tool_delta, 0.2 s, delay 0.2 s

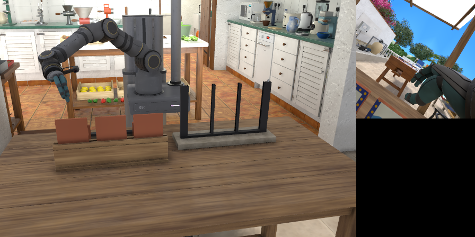R -354 312 1003, 41 77 -49, 16 -59 -79, 26, tips 13 20 104, 20 59 105, 5 59 105. Base. Camera 1339, 0 36 93, 100 -1 0

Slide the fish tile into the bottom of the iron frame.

R499489525531484505499t500500500i500500500m500500500 B500500500
